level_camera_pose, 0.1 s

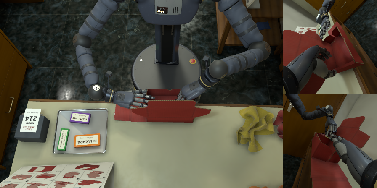R -77 1179 507, 67 74 -5, 70 -65 -29, 29, tips 53 104 75, 27 144 97, 4 153 102, -17 144 98, -41 121 87. L 135 1115 475, 2 96 -28, 99 1 13, 50, tips 15 -15 124, 21 -79 126, 4 -79 125, -13 -80 122, -28 -82 109. Base. Camera 1218, -6 90 42, 100 7 0
R481795377567574495570435471029t500500500i500500500m500500500r500500500l500500500 L534779369502596472599501513050t500500500i500500500m500500500r500500500l500500500 B500500500

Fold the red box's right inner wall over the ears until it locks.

R470791379566575496572436472030t502499500l501502497 L529780370503599490595500530049i499501500
